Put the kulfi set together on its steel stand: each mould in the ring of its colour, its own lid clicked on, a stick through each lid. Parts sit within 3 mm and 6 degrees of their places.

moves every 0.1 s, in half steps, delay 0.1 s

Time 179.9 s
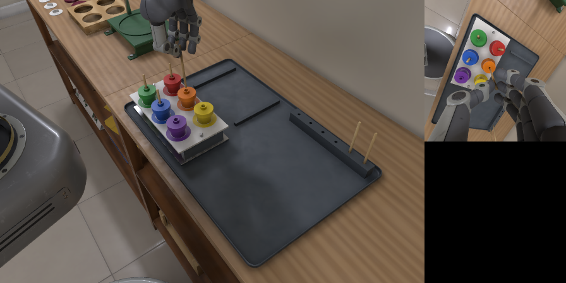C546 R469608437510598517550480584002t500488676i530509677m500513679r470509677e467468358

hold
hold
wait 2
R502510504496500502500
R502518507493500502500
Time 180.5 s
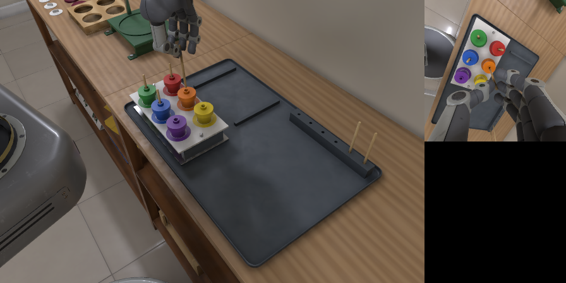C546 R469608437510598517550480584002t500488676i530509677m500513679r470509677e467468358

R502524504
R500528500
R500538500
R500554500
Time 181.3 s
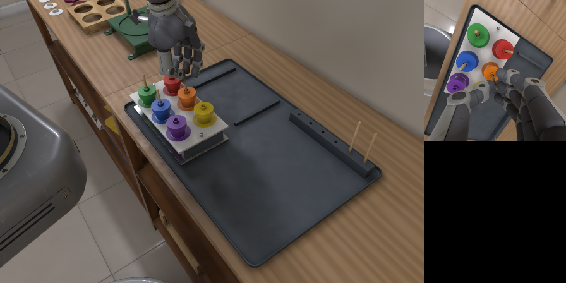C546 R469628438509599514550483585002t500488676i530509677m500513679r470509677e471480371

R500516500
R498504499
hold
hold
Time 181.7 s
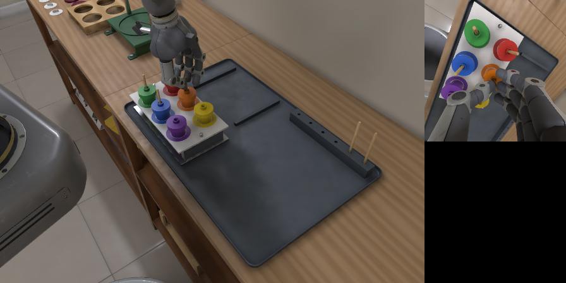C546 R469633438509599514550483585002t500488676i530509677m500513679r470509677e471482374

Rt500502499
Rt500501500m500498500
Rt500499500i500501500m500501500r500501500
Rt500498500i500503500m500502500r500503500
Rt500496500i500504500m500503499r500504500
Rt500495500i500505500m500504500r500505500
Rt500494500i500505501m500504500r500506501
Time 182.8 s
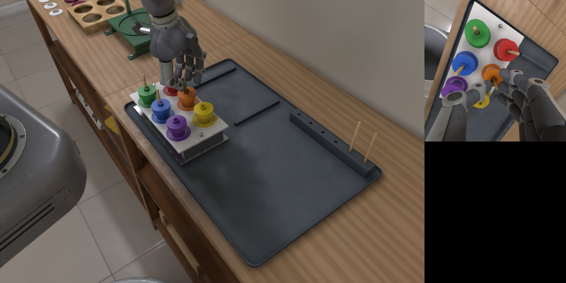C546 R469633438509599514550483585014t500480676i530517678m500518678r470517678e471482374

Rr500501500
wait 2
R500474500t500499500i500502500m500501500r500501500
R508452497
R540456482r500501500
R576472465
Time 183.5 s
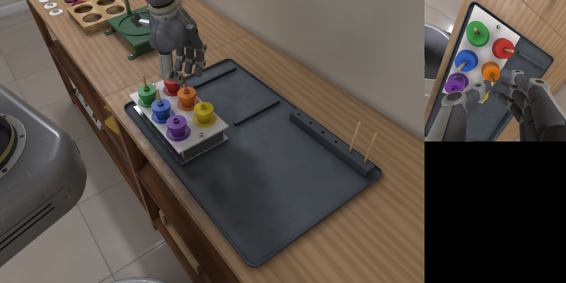C546 R471626437510598514550483585015t500480676i530518678m500518678r470518678e471479370

R595486458e546498439
R599496457502500501500e550506440
R596500457e546510445
R596500457501500498500e542512446
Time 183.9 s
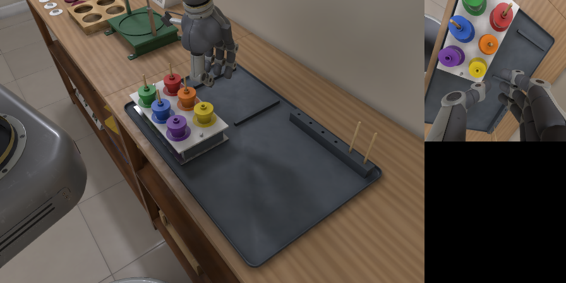C546 R491623428509598515550483585016t500480676i530519678m500519678r470518678e479478357

R598500458
R596500457
R598502455
R598502455
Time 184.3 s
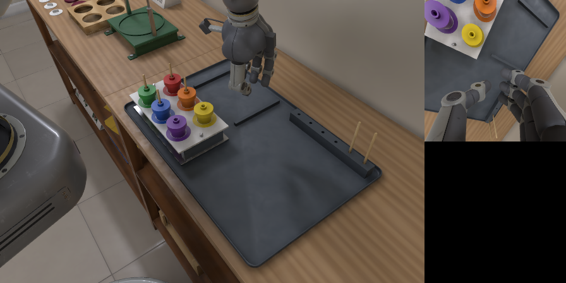C546 R513623418510598515550482585016t500480676i530519678m500519678r470518678e488481345

R596500457
R596500457501500498500e535530445
R598500458
R599502457
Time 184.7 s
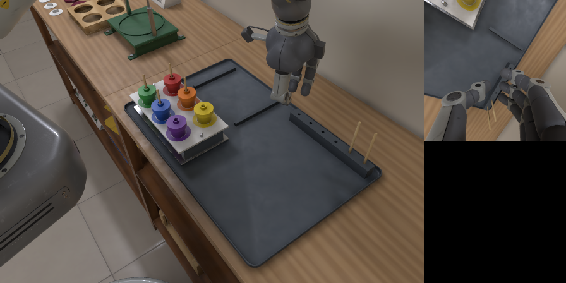C546 R534624408510598516549481585016t500480676i530519678m500519678r470518678e496487333

R596502457
R596502457501500498500
R596502457
R592506459e525546469
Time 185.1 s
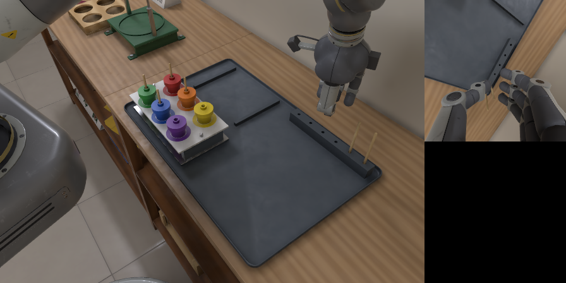C546 R556624398510598517549481585016t500480676i530519678m500519678r470518678e502495324

R569516470
R544520480
R519514493
R504504498
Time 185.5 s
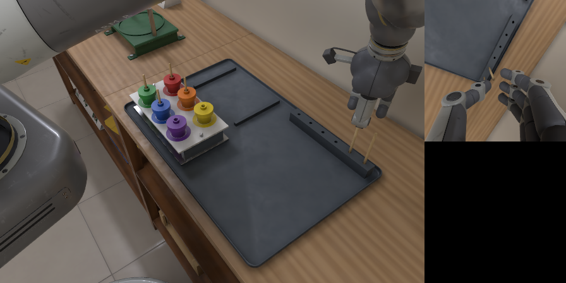C546 R570627392510598517549481585016t500480676i530519678m500519678r470518678e507504320

hold
hold
hold
hold
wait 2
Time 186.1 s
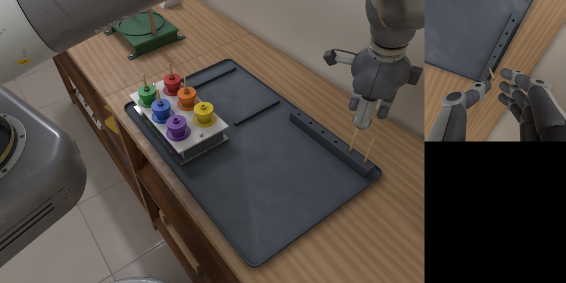C546 R570628392510598517549481585016t500480676i530519678m500519678r470518678e507505320

hold
R493518505
R489536506
R490538505
R496526502
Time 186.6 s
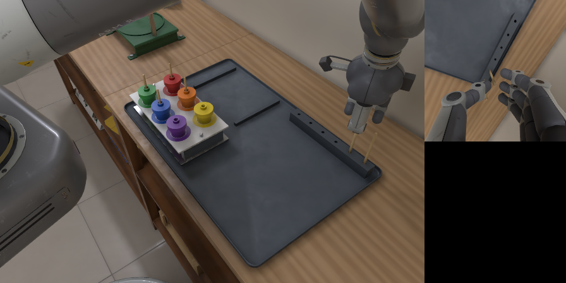C546 R568633393510598516549481585016t500480676i530519678m500519678r470518678e508506321

R500514500
hold
R500500500
hold
hold
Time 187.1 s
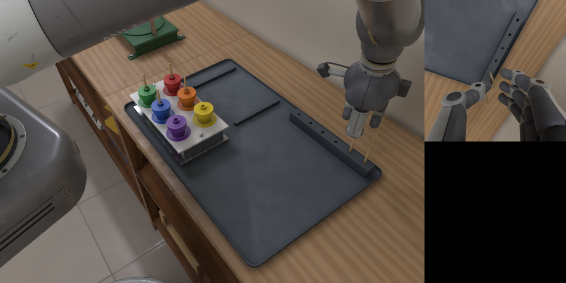C546 R568635393510598517549481585016t500480676i530519678m500519678r470518678e509508322

hold
Rt500506500i500495500m500494500r500495500
hold
Rt500506500i500495500m500494500r500495500
Rt500506500i500495500m500494500r500495500
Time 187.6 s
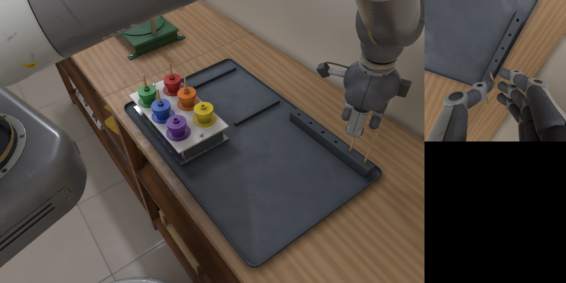C546 R568635393510598517549481585009t500483676i530516678m500515679r470515678e509508322

Rt500506500i500495500m500494500r500495500
Rt500501499i500495500m500499499r500495500
Ri500495500r500495500
Rt500505498i500499499m500495498r500499499
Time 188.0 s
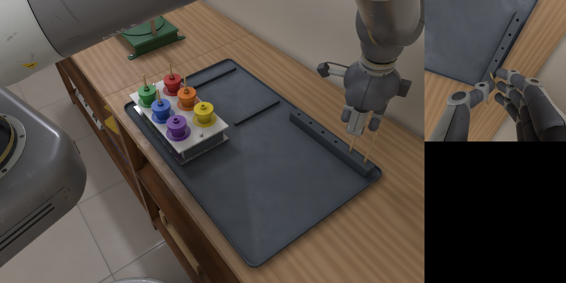C546 R568635393510598517549481585003t500486677i530510678m500513679r470509678e508508322

R500482500
R500452500
R479438503
R440446508
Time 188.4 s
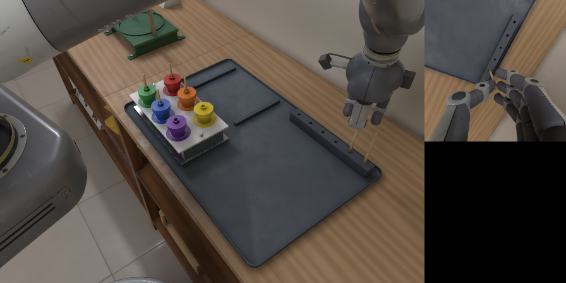C546 R568629393511598517550480585002t500488676i530509677m500513679r470509677e507505321

R412460513e467436492
R402472515e464440498
R399478515502500501500
R399480515
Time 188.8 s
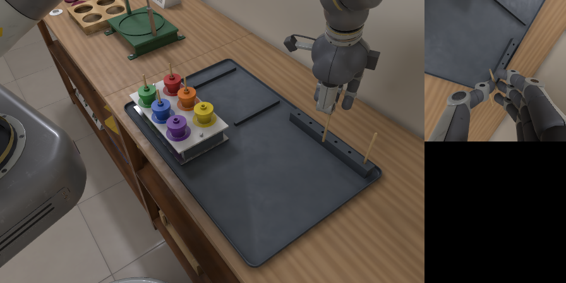C546 R548620396511598517549480585002t500488676i530509677m500513679r470509677e500491321

R399480515
R399482515
R399482515
R398482517e457456521
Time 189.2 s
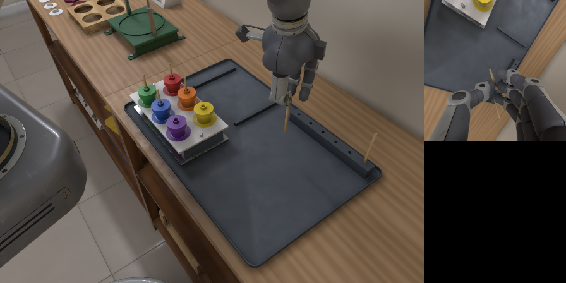C546 R526616400511598517550479584002t500488676i530509677m500513679r470509677e490478325

R397482514e456460520
R399482512e450460523
R399480515e448462526
R399480515e448464526
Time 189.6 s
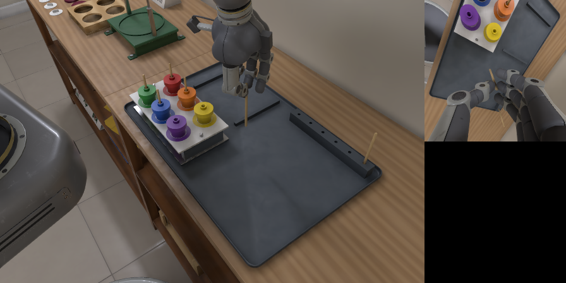C546 R503612403511598517550479584002t500488676i530509677m500513679r470509677e479468331

R399482515e446468525
R399482515e445472523
R399484515e446474522
R399486515
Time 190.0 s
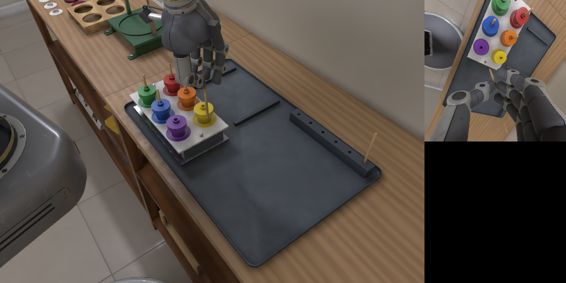C546 R480607407511598517549479584002t500488676i530509677m500513679r470509677e466460337

R414496513
R442512508
R472516505
R492510501
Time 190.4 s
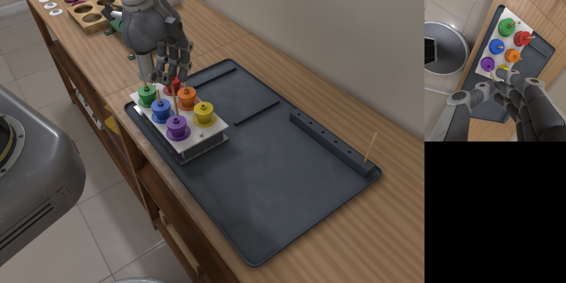C546 R464608409511598517549480585002t500488676i530509677m500513679r470509677e456457343

R498502499
hold
hold
hold
hold
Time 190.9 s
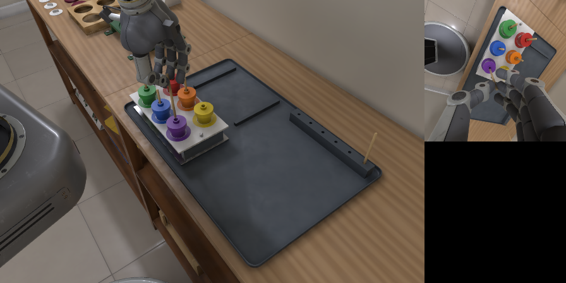C546 R464608409510598517550480585002t500488676i530509677m500513679r470509677e456457344

hold
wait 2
R500508506497500500500
R501518508496500502500
R500524506
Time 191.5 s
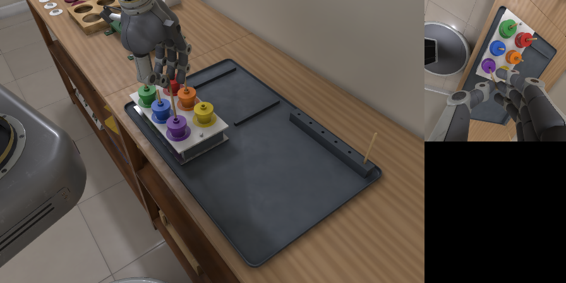C546 R464609409510598517550480585002t500488676i530509677m500513679r470509677e457458345

R500526500
R498540499
R500556500e512528553
R502568501
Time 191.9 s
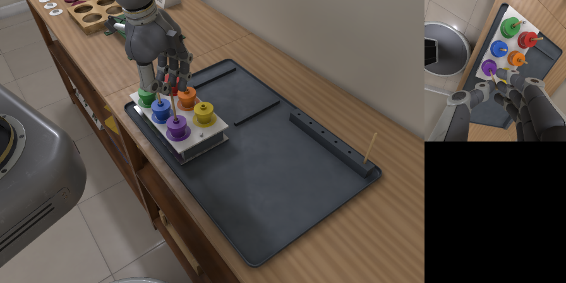C546 R464616410509598515550482585002t500488676i530509677m500513679r470509677e460461352

R500570500
R498556499
R498536499
R501516498
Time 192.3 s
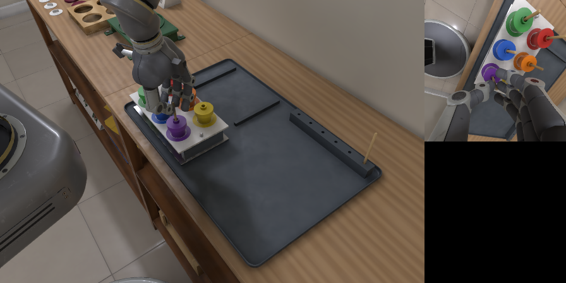C546 R464631410509598515550482585002t500488676i530509677m500513679r470509677e461469366

hold
hold
Rt500502499
hold
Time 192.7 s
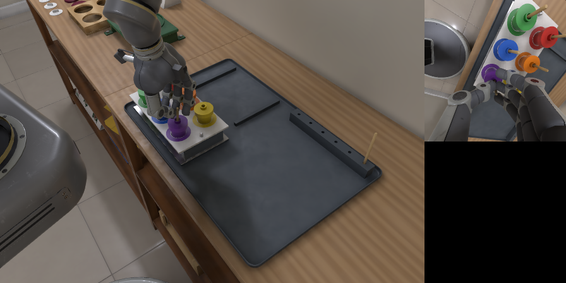C546 R464633410509598515550482585000t500490676i530509677m500509678r470509677e462471368

Rt500500499i500501500m500499499r500501500
Rt500495500i500504501m500503500r500505501
Rt500491501i500507501m500507500r500508501
Rt500491501i500507501m500508500r500508501
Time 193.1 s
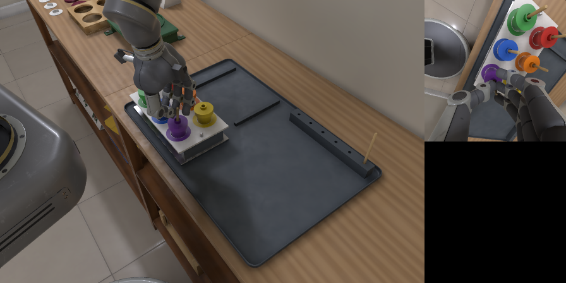C546 R464633410510598515550482585000t500490675i530510677m500510678r470510677e462471368

Rr500505500
Rt500496500
hold
hold
